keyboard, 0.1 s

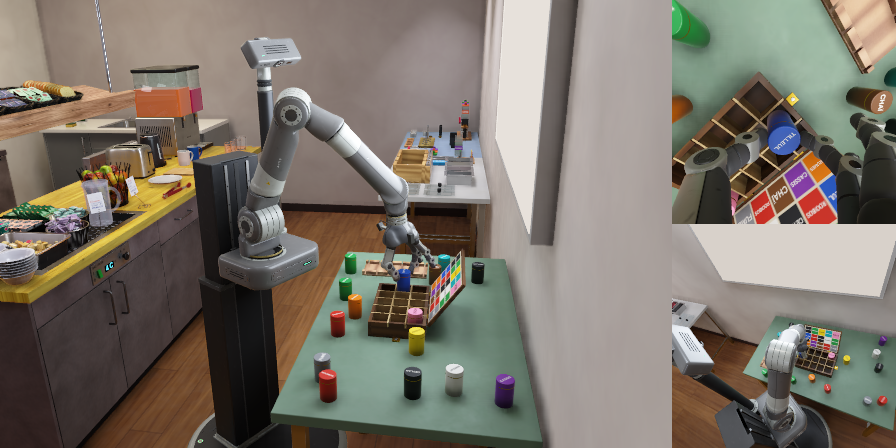R 198 752 1690, 12 99 7, 82 -14 55, 38, tips 0 -32 176, 30 95 176, 0 29 178, -30 98 175. Base. Camera 864, -1 33 95, 100 3 0

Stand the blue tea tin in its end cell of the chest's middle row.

> a1 f10 x15
